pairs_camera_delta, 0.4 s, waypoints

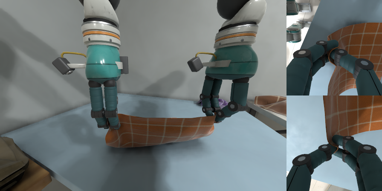R 177 48 227, 1 97 25, -10 -25 96, 0, tips 0 -2 145, 12 5 147, -12 3 146. L -69 57 209, 1 96 26, -9 -26 96, 0, tips 0 -3 143, 12 -1 146, -12 -5 147. Base. Head -5 15. Camera 187, 0 -97 -26

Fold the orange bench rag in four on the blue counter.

R: position x=+0 y=+3 z=-1 rotation rx=+0.0 ry=+0.0 rz=+0.0 thumb thumb_x=+0 thumb_y=+27 thumb_z=-19 index index_x=+0 index_y=-23 index_z=-14 middle middle_x=+0 middle_y=-23 middle_z=-13 | L: position x=+0 y=+3 z=-2 rotation rx=+0.0 ry=+0.1 rz=+0.0 thumb thumb_x=+0 thumb_y=-23 thumb_z=-17 index index_x=+0 index_y=+20 index_z=-12 middle middle_x=+0 middle_y=+24 middle_z=-14 | base forward=+0 left=+0 turn_left=+0.0
